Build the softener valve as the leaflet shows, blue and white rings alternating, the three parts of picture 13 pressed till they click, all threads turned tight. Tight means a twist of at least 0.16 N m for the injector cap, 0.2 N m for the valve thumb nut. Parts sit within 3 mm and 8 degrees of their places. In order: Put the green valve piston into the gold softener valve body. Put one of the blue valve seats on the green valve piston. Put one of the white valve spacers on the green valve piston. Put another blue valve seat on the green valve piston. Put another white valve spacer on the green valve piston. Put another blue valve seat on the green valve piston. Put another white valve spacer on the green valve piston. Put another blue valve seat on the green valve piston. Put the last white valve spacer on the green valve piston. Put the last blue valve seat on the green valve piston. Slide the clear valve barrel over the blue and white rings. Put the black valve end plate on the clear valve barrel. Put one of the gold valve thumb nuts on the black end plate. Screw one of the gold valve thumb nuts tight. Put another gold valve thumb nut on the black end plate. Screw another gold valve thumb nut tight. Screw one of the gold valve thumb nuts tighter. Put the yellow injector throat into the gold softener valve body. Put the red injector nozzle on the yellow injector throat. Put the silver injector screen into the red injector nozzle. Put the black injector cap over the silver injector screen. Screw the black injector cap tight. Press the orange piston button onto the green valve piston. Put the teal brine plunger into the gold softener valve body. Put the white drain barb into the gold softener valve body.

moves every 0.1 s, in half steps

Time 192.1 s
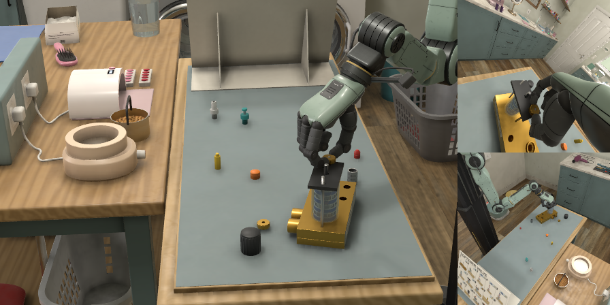C526 R541663576497600499412497453007t514537629i530572631m508554590r486550579e613643657

Rt509505497i495495497
R499502498t509505497i496494497
Ri497493497
Rt503498499i498500499
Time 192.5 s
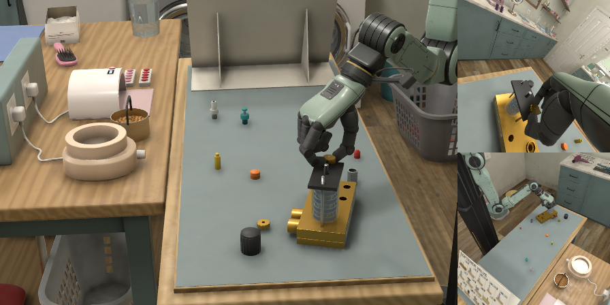C526 R541663576497600499412497453009t522535630i524574631m508554590r486550579e613643657

Rt501497499i499503500
Rt500497499i500504500
Rt498498500i503503500
Rt493500500i507501500
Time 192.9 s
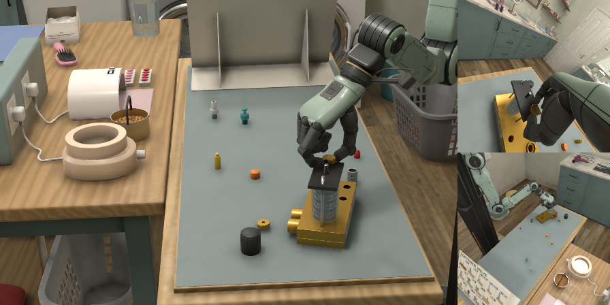C526 R541663575497600499412497453015t521532629i526578631m508554590r486550579e613643657

Rt489502500i511497500
Rt488503500i511495500
Rt493504500i506495500
Rt500506499i500494499
